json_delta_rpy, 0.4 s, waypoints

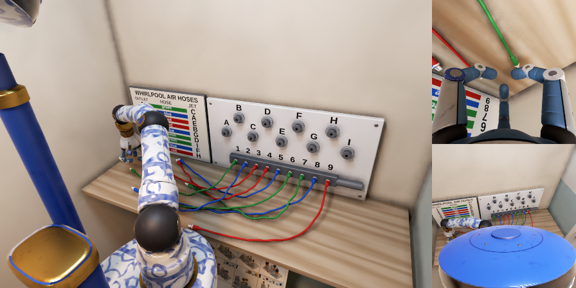R 468 516 959, 13 11 -99, -22 97 8, 27, tips 0 -22 132, 18 11 133, -18 11 133. Base. Camera -284 -402 1655, 73 46 -50, 49 -87 -7

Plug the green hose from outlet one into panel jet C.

{"arm": {"position": {"x": 0.5, "y": -1.2, "z": 0.4}, "thumb": {"thumb_x": 0.0, "thumb_y": -0.4, "thumb_z": -0.4}, "index": {"index_x": 0.2, "index_y": 0.2, "index_z": -0.2}, "middle": {"middle_x": 0.1, "middle_y": 0.0, "middle_z": 0.5}}, "base": {"forward": 0.2, "left": 11.0, "turn_left": 0.0}}
